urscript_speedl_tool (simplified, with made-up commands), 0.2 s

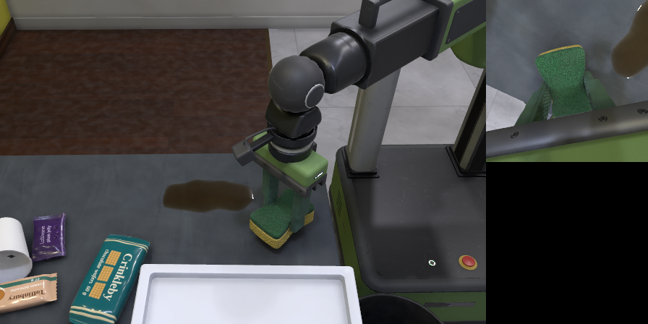R 70 656 549, 0 100 -1, -69 0 72, 49. Camera 702, 0 70 71, 100 -1 0

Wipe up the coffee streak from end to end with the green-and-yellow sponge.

speedl(in_tool([-0.073, 0.092, 0.002, -0.01, -0.03, -1.10]), a=5)
rq_move(145)
